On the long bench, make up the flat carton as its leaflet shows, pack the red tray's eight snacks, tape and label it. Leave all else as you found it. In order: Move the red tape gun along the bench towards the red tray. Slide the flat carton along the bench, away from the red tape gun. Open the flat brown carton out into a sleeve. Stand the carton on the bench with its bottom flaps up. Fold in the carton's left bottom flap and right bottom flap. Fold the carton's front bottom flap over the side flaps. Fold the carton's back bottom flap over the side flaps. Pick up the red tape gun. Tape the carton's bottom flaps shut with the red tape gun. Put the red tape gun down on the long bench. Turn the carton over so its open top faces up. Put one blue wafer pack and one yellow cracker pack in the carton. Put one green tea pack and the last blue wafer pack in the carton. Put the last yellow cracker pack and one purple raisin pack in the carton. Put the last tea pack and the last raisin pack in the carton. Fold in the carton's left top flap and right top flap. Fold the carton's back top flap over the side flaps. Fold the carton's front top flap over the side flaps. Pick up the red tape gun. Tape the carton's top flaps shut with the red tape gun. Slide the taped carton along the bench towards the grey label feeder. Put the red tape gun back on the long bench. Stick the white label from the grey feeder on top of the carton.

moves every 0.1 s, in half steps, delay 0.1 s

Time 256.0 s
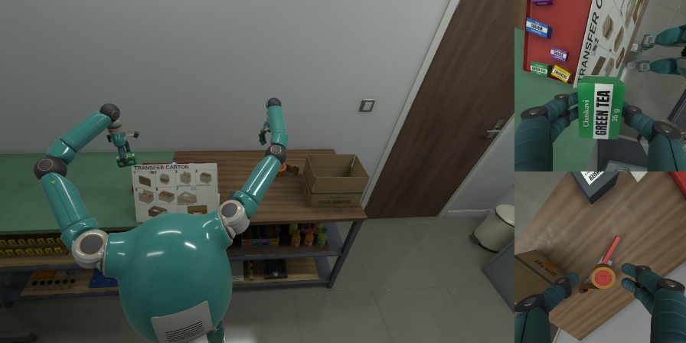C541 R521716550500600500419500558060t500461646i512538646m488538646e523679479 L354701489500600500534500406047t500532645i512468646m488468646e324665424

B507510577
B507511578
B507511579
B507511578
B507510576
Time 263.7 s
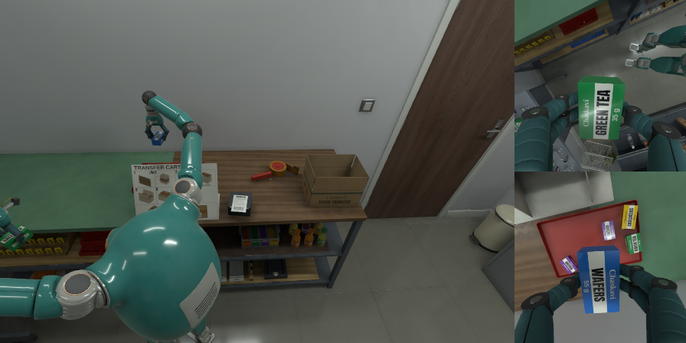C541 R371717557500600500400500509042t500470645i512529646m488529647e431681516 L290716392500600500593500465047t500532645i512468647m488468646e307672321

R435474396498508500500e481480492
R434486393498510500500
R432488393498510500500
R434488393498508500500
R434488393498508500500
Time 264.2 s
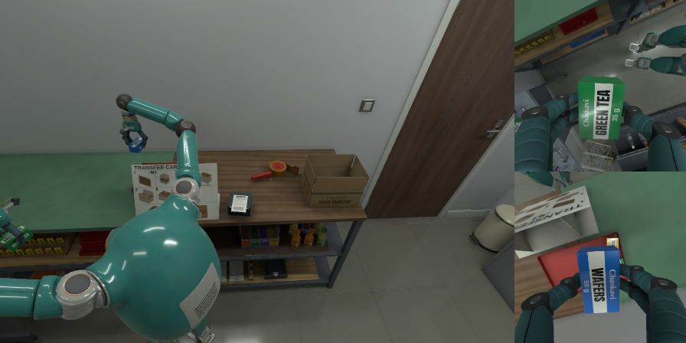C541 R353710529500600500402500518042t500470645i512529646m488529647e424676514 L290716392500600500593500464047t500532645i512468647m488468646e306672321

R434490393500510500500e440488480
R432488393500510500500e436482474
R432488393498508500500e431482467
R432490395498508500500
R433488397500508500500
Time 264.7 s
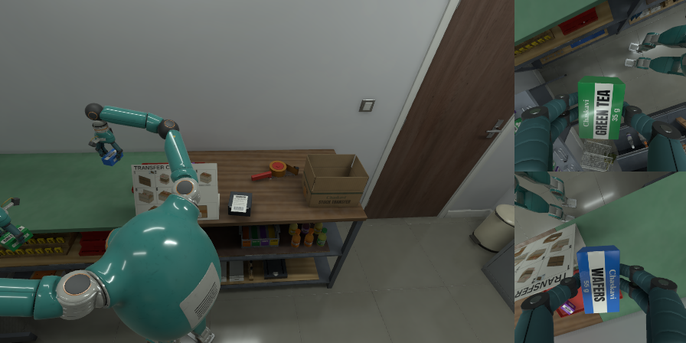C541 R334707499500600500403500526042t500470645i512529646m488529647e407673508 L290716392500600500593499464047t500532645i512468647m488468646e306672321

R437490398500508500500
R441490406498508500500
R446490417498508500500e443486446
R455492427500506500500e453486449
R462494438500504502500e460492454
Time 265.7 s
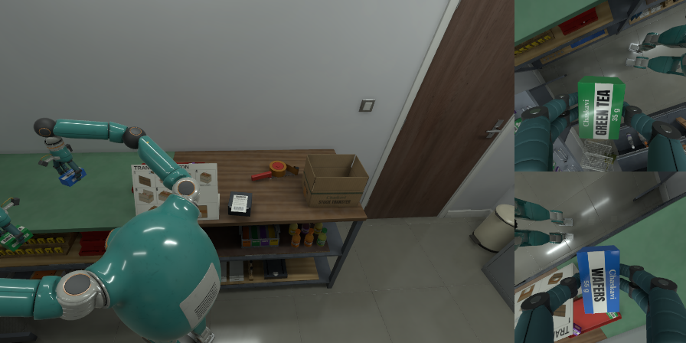C541 R311704462501600500407500536042t500470645i512529646m488529647e379668484 L290716392500600500593499464047t500532645i512468647m488468646e307671321

hold
hold
B497497497
B492493491
B487489485
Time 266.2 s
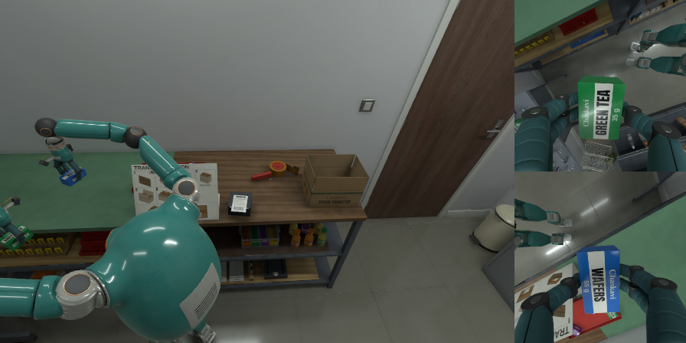C541 R312704463500600500407500536042t500470645i512529646m488529647e380668484 L291716393501600500593499464047t500532645i512468647m488468646e307671321

R508496503 B482485480
B477480474
B472477469
B468474465
B465471462
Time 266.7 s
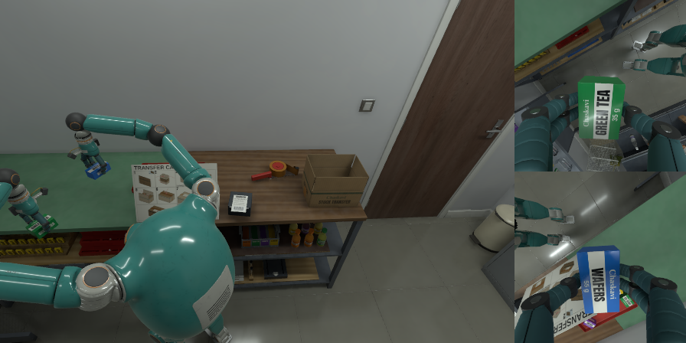C541 R336704476500600500411500545042t500470645i512529646m488529647e403668489 L308716408501600500589499455047t500532645i512468647m488468646e316671333

B462469459
B459467456
B457466454
B457465453
R502498498 B457466453
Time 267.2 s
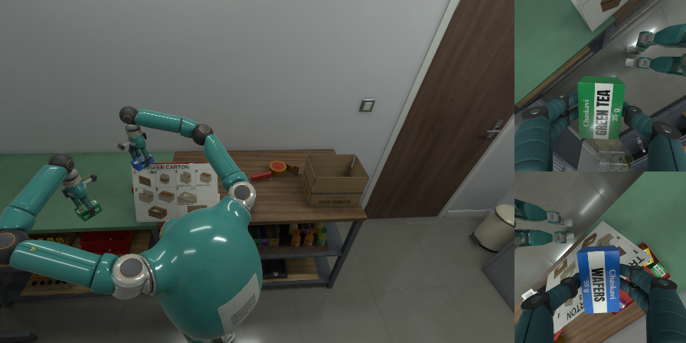C541 R382704491500600500420500559042t500470645i512529646m488529647e448668494 L342716429500600499581499441047t500532645i512468647m488468646e337671354

B458466454
B460467455
B461468457
B464471461
B467473464
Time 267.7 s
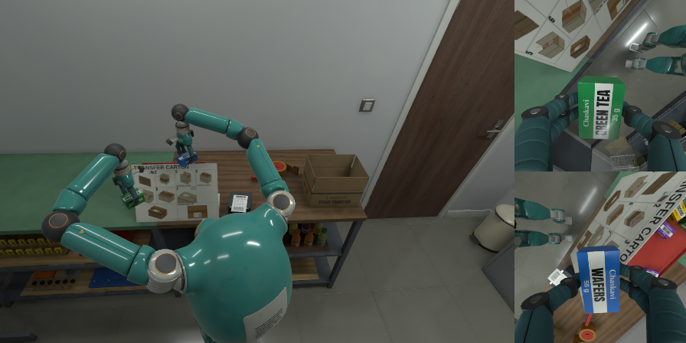C541 R430704499500600500431500573042t500470645i512529646m488529647e496668490 L381716445500600499569499428047t500532645i512468647m488468646e362671372

L496502500502500499500 B471476468
L496502500 B475480473
B480484478
B485487483
B491492489
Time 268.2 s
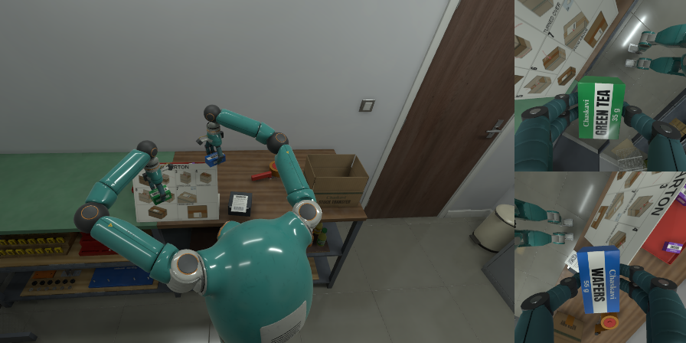C541 R460703499500600500439499579042t500470645i512529646m488529647e528668483 L405716450500600500561500421047t500532645i512468647m488468646e380672380

B496496495
B500498498
B501496497
B500493493
B500489490
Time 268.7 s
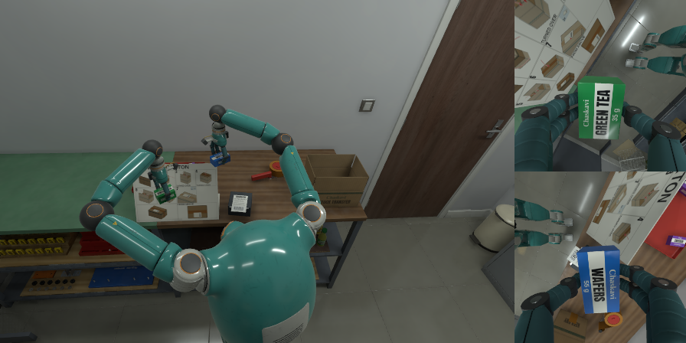C541 R465704500500600500441500581042t500470645i512529646m488529647e534668481 L409716453501600500559500419047t500532645i512468647m488468646e384672383

B500485487
B501482484
B501480481
B501477479
B500474476
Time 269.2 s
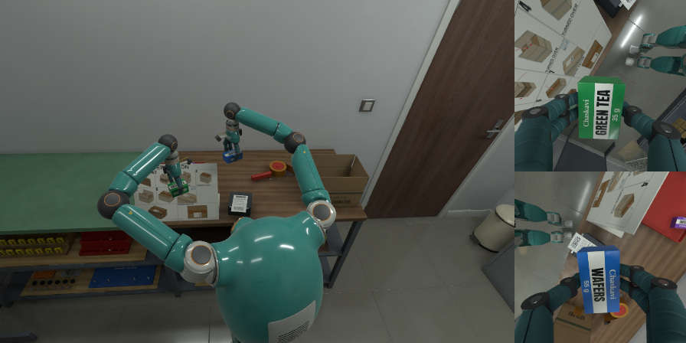C541 R481704508500600500446500584042t500470645i512529646m488529647e547668484 L422716463500600500554500416047t500532645i512468647m488468646e392672394

B500471474
B501469472
B501468470
B501466468
B501464467
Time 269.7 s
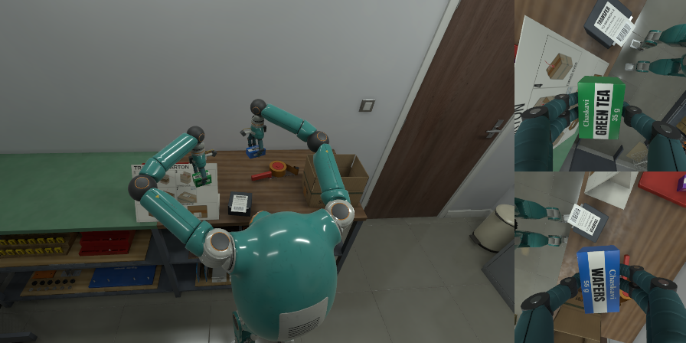C541 R510704518500600500455500589042t500470645i512529646m488529647e572668487 L447716480500600500545500411047t500532645i512468647m488468646e409672413

B501464467
B500463466
B500462465
B501462465
B501462464
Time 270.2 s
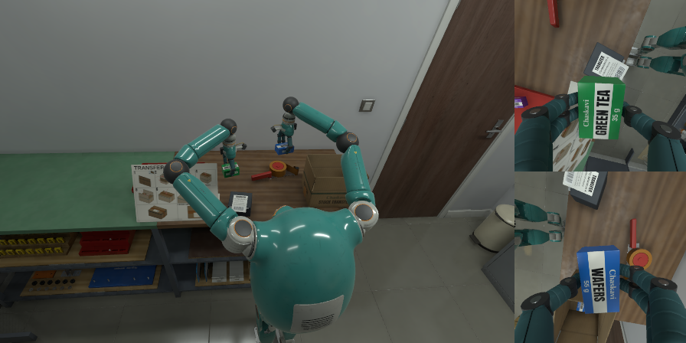C541 R547704526500600500467500595042t500470645i512529646m488529647e604668487 L479716497500600500533500406047t500532645i512468647m488468646e432672436

B501462465
B501462466
B501463467
B500466468
B500467469
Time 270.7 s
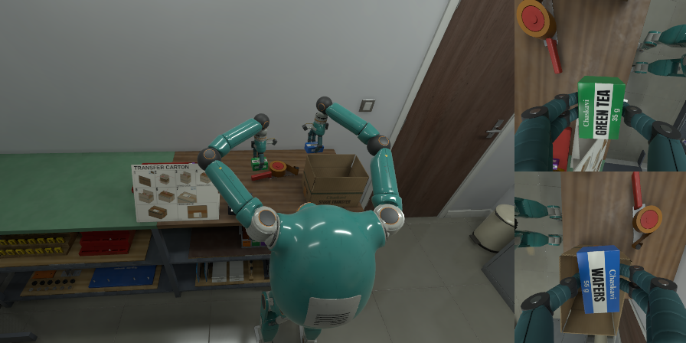C541 R585704529500600500480500598042t500470645i512529646m488529647e636668484 L514716509500600500520500402047t500532645i512468647m488468646e459672455

B501469471
B501471473
B501473475
B501475477
B501478480
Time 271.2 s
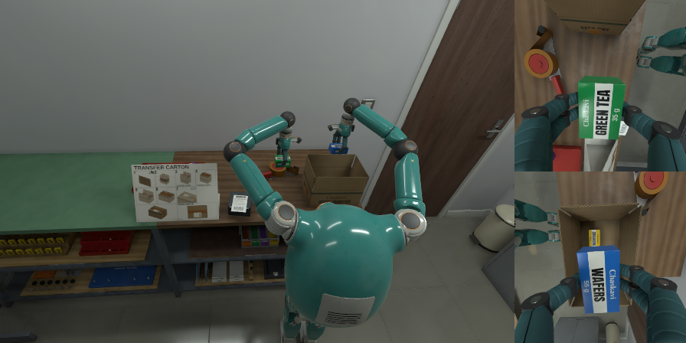C541 R615704528500600500491500600042t500470645i512529646m488529647e662668477 L542716516500600500509500400047t500532645i512468647m488468646e483672468

B501481483
B500484485
B500487488
B501491491
B501494495
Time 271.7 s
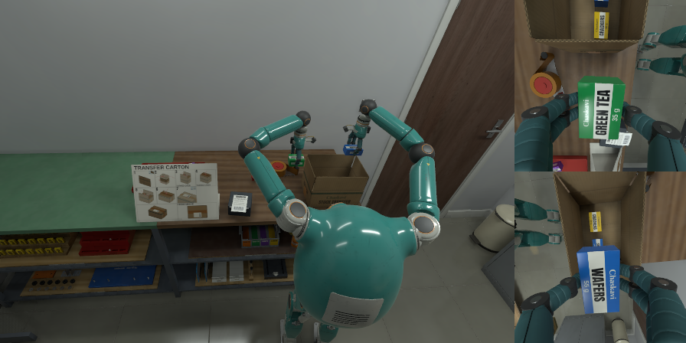C541 R632704526500600500497500600042t500470645i512529646m488529647e677668472 L558716518500600500503500400047t500532645i512468647m488468646e498672475

hold
hold
hold
hold
hold
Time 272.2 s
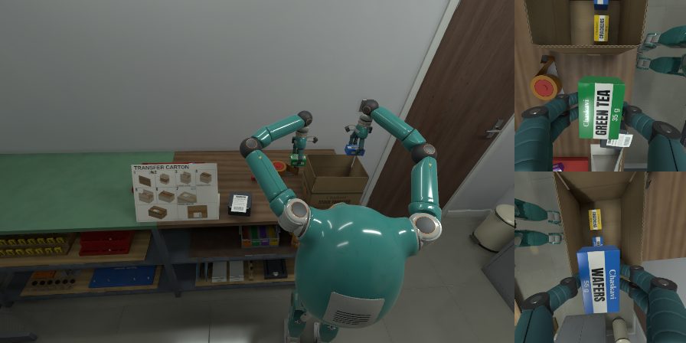C541 R633703526500600500497500600042t500470645i512529646m488529647e679668471 L560716518500600500503500400047t500532645i512468647m488468646e500672476

R493518501
R484536501500498500500
R481542501
R483540502500498500500
R486536501
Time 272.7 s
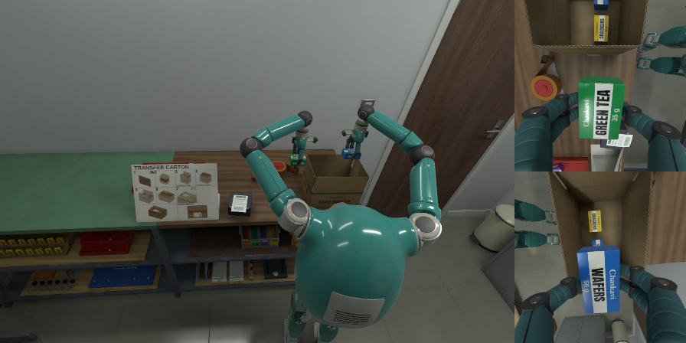C541 R630711526500600500496500600042t500470645i512529646m488529647e679671473 L560716518500600500503500400047t500532645i512468647m488468646e500672476

R487528502499498502500
R493516501
hold
hold
hold
R502522501
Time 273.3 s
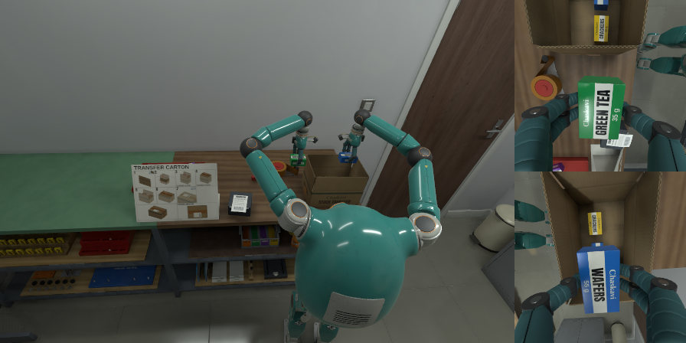C541 R628716526500600500495500600042t500470645i512529646m488529647e678675474 L560716518500600500503500400047t500532645i512468647m488468646e500672476

R504550502501500498500
R508572498e523530503
R511584492e531534501
R515596488e537542499 Lt500490498i500510497
R515602485e534548500
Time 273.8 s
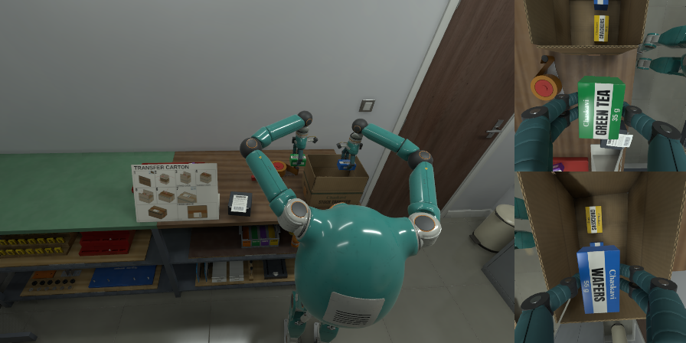C541 R629731526501600500495500600042t500470645i512529646m488529647e683681475 L560716519500600500503500400047t500532645i512468647m488468646e500672476

R511602488e525550500
R508600493i500492499m500491497e515548501
R502590496
R501582498
R500566500
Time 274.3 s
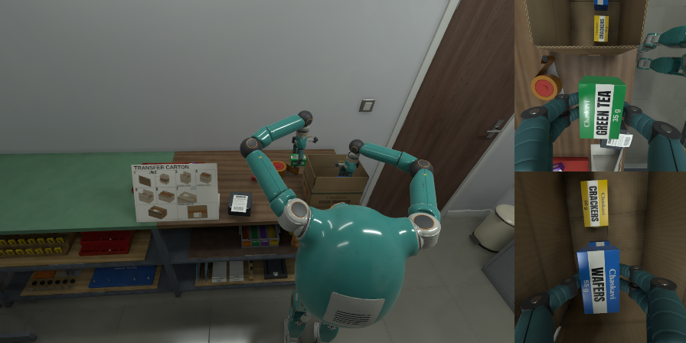C541 R632759523501600500495500600042t500470645i512529647m488529646e689694475 L560716518500600500503500400047t500532646i512469646m488469646e500671476

R500552500
R500538500
R500528500
R500516500
hold
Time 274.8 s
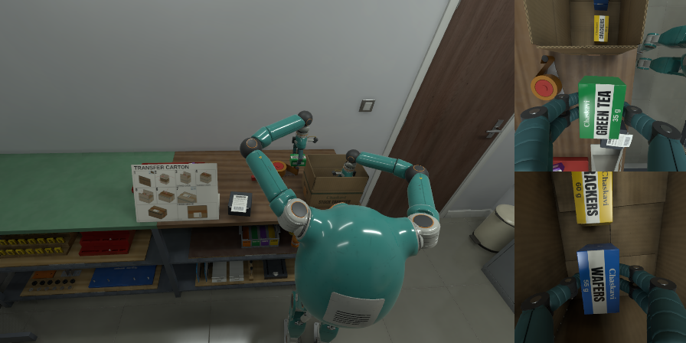C541 R632772523500600500494500600042t500470645i512529647m488529646e688702476 L560716518500600500503500400047t500532646i512469646m488469646e500671476

Lt500489498i500508499
hold
hold
hold
hold
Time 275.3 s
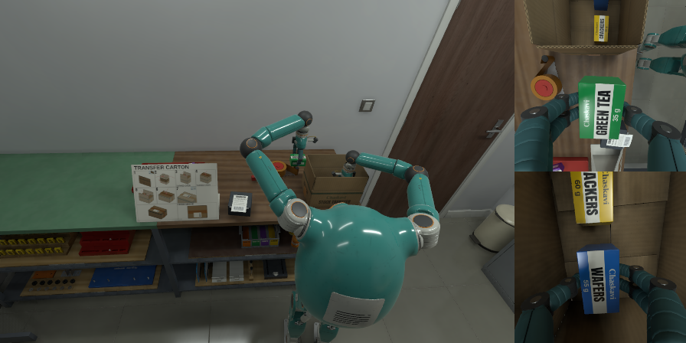C541 R632773523500600500494500600042t500470645i512529647m488529646e688702476 L560716518500600500503500400047t500532646i512469646m488469646e500672476

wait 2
Rt500505498i500496499m500496499
Rt500499500i500499500m500499500
Rt500499500i500502500m500501500
Rt500498500i500503500m500503500
Rt500497500i500504500m500504500
Rt500495500i500506500m500506500
Rm500504500
hold
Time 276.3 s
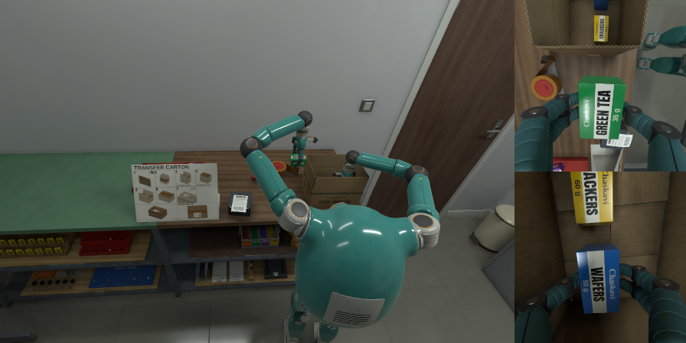C541 R632773523500600500494500600052t500465645i512534647m488534646e688702476 L560716518500600500503500400047t500532646i512469646m488469646e500671476

Ri500501500
Rm500501501
R500486500
R500458500
R499430502e501458498
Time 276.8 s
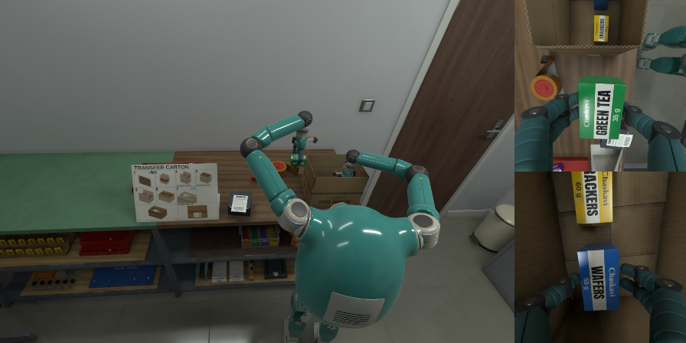C541 R632770523500600500494500600057t500463645i512536647m488537647e688702476 L560716518500600500503500400047t500532646i512469646m488469646e500672476

R497414501e499448497
R496398503e496446495
R494384506e488444496
R493380510e480442496 L512498502
R487382511e470444498 L536500505
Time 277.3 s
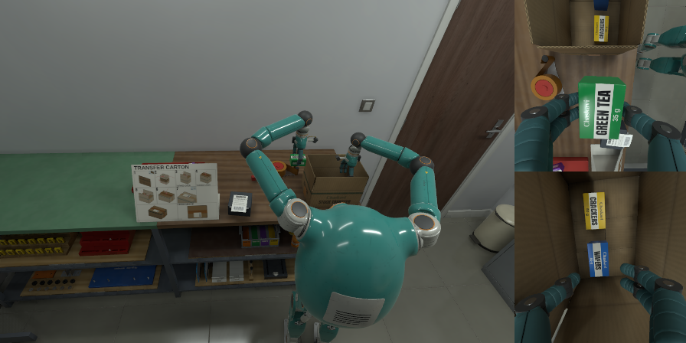C541 R631743525500600500495500600057t500463645i512536647m488537647e688688475 L560716518500600500503500400047t500532646i512469646m488469646e500672476

R496388512500492500500e471448496 L561500509
R514398512500478500500e481456492 L578502514500498500500
R535428507500464500500e501470489 L591500516
R551464502500452500500 L598500516500498500500
R564488500502446501500 L596498515
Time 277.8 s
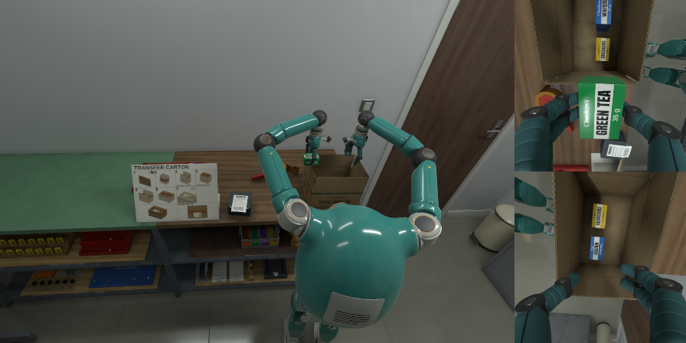C541 R635717527500600500474500597057t500463645i512536647m488537647e683675473 L580716522500600499504499400047t500532646i512469646m488469646e514671483

R566500499502444501500 L586500514502498501500
R564500498500442500500 L576500511
R563500497501442498500 L565500510
R563500497503444499500 L553498510
R563500497500444500500e538502479 L545498508
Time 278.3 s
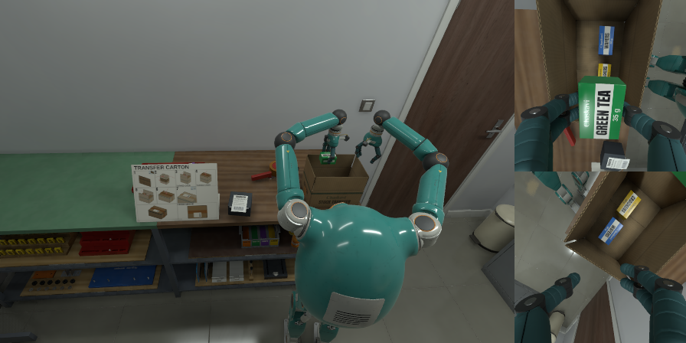C541 R653716526500600501428500570057t500463645i512536647m488537647e695678469 L601716525499600500505500400047t500532646i512469646m488469646e537671488

R564498498500444500500e536500478 L531500505
R564498498500444500500e534504479 L512502502e513494498
R563498497500442500500
R561498496502444501500
R558502497502450501500
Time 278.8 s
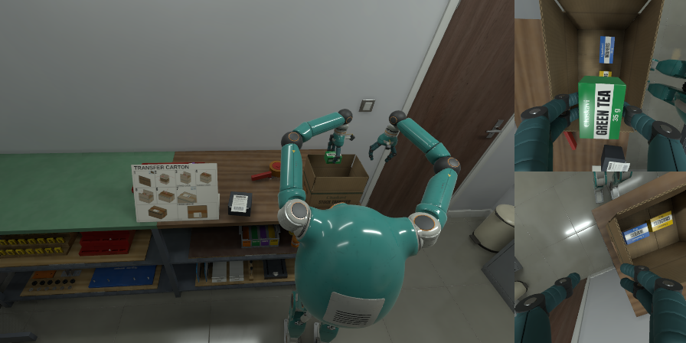C541 R670716525500600500403499523057t500463645i512536647m488537647e704679463 L607716526500600500505500400047t500532646i512469646m488469646e544670488

R550502499501456498500
R534500500501468498500
R514500499
hold
hold
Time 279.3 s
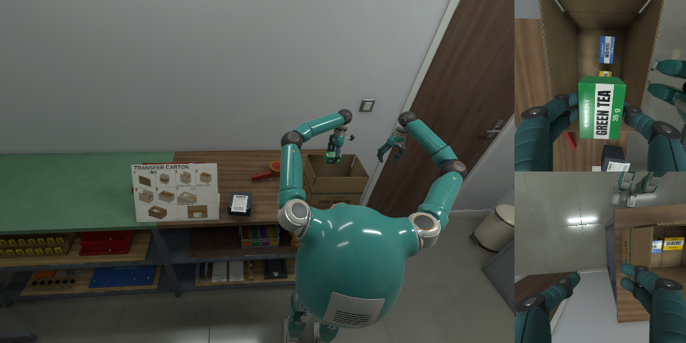C541 R680716525500600500400500495057t500463645i512536647m488537647e710680460 L607716526500600500505500400047t500532646i512469646m488469646e544671488

hold
L499522497
L497546494
L492568489
L490582485498500499500
L488594485
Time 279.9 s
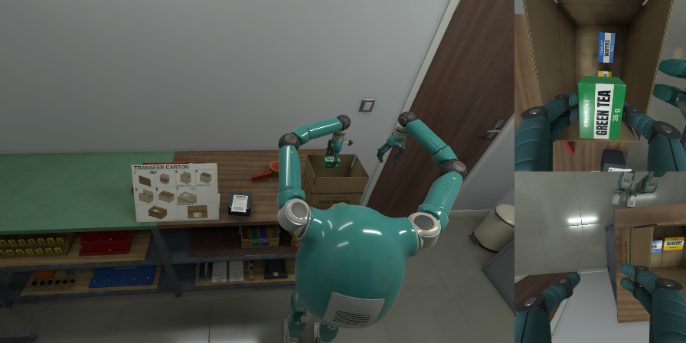C541 R680716525500600500400500495057t500463645i512536647m488537647e710680460 L606725525500600500505500400047t500532646i512469646m488469646e541675490

L489600483e473540508
L489598487
L491594491
L497590494
L499578497
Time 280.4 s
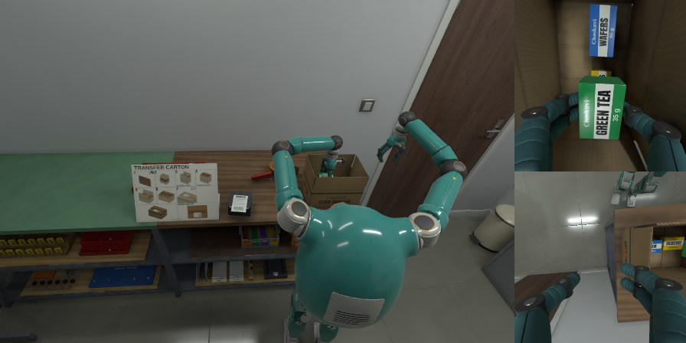C541 R680716525500600500400500495057t500463645i512536647m488537647e709680460 L603752521500600500505500400047t500532646i512469646m488469646e535687493

L500562500
L500550500e503522504
L500538500e504514502
L500528500
hold
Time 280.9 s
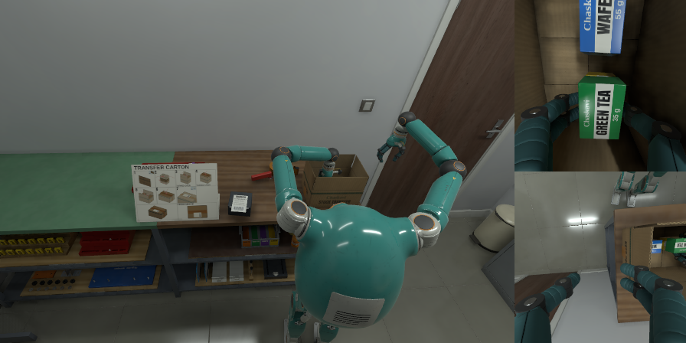C541 R680716525500600500400500495057t500463645i512536647m488537647e710680460 L603769521500600499505499400047t500532646i512469646m488469646e535695494

L500504500
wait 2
Rt500499500i500501500m500501500 Lt500494499i500504499m500505499
Lt500501500i500501500m500501500
Lt500502500i500498500m500498500
Lt500502500i500497500m500497500
Lt500503500i500496500m500496500
Lt500505500i500495500m500495500
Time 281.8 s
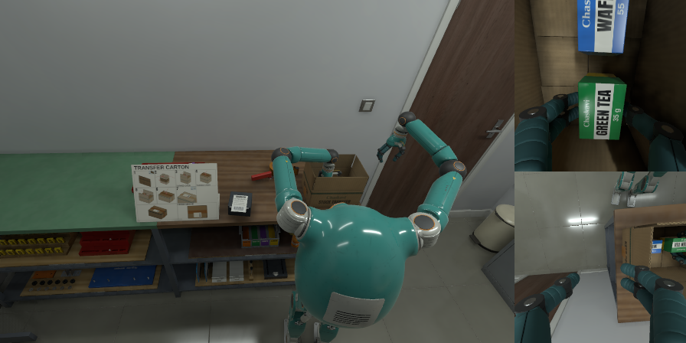C541 R680716525500600500400500495058t500462645i512537647m488537647e709680460 L603771521500600499505499400052t500535646i512466646m488466646e535696494

hold
hold
hold
hold
R500498496500512500500 L500484500
R499496484500532500500 L500456500
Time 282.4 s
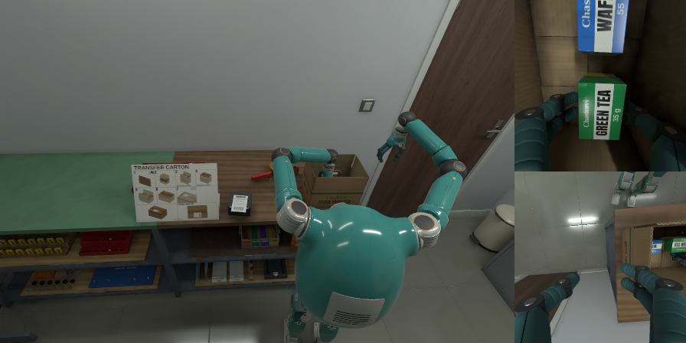C541 R680716525500600500400500496058t500462645i512537647m488537647e709680460 L603770521500600499505499400060t500540646i512462646m488462646e535696494

R498494474500548500500 L501426503
R496496473498552499500e515490481 L501406503
R496496473497552501500e514488482 L504392505
R496496473499552502500 L507382508
R498496474500554500500 L510376512e521438486
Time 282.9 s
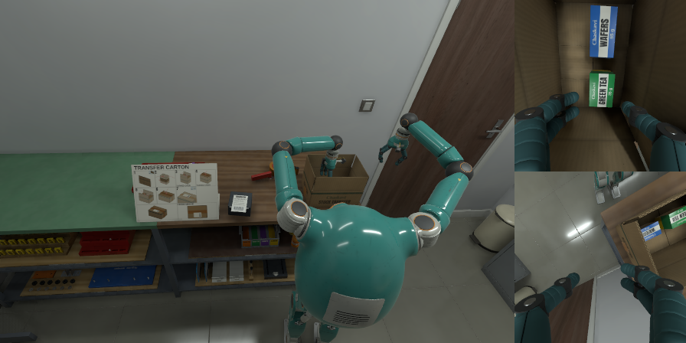C541 R679715518500600500408500540058t500462645i512537647m488537647e713678456 L604746522500600500505500400060t500540646i512462646m488462646e535686493

R498494474498554499500 L513374514e529438484
R497496480498540499500 L495394518500512500500e516454486
R498500490500518500500 L462432525500534500500e487478491
L435466529500550500500e460494495
L422500527500556500500e445510498
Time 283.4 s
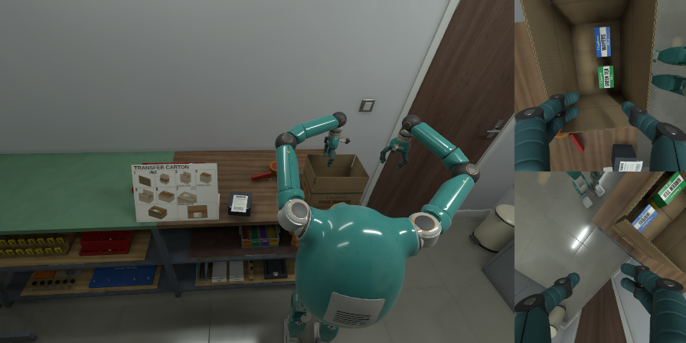C541 R679714513500600501427500569058t500462645i512537647m488537647e716677452 L600719527500600500488500401060t500540646i512462646m488462646e537673489

R499502502 L419518525500558500500e440518498
L420516523500558500500
L420518523500560500500
L420522523500560500500
L419518525500558500500
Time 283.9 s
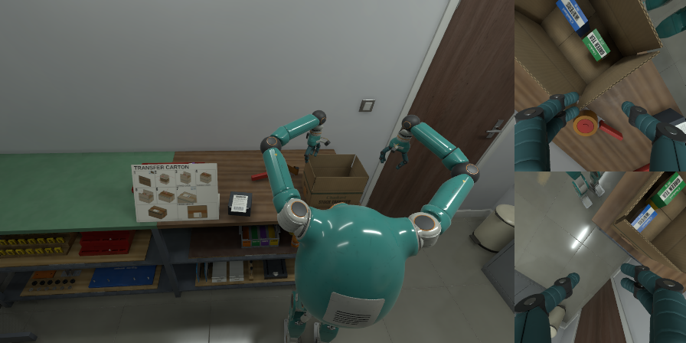C541 R678714513500600501427500568058t500462645i512537647m488537647e716677452 L577723534500600500437500422060t500540646i512462646m488462646e522677488

L419518525500558500500
L420518523500560500500
L420518523500560500500e458510485
L423518522500556500500e465506486
L428516521502552501500
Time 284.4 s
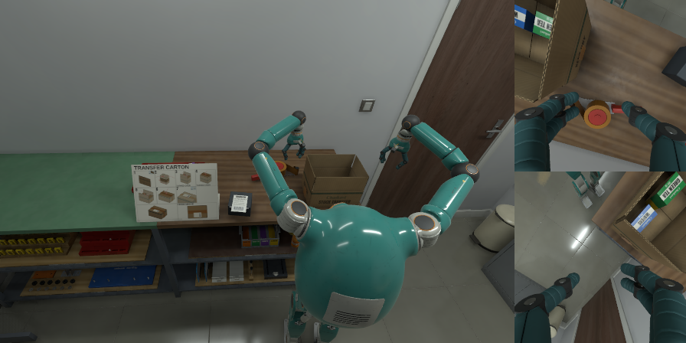C541 R678714513500600501427500568058t500462645i512537647m488537647e716677452 L555728540500600499405500467060t500540646i512462646m488462646e508682484

L438514519502546501500
L449512516500538500500
L466508509500526500500
L486504504500512500500
hold
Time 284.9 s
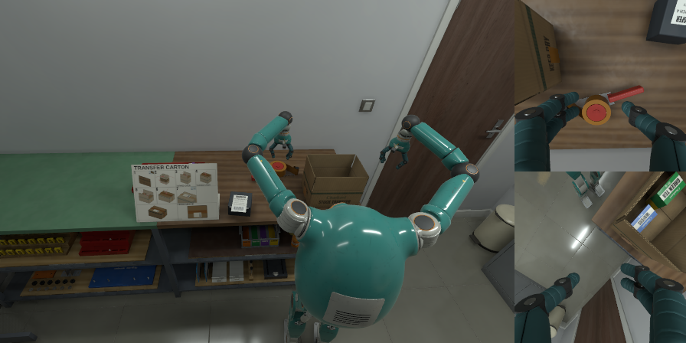C541 R678714513500600501427500568058t500462645i512537647m488537647e716677452 L541731544500600500400500501060t500540646i512462646m488462646e502685482

hold
hold
hold
B500502500
B499504500
L498500499 B498505500
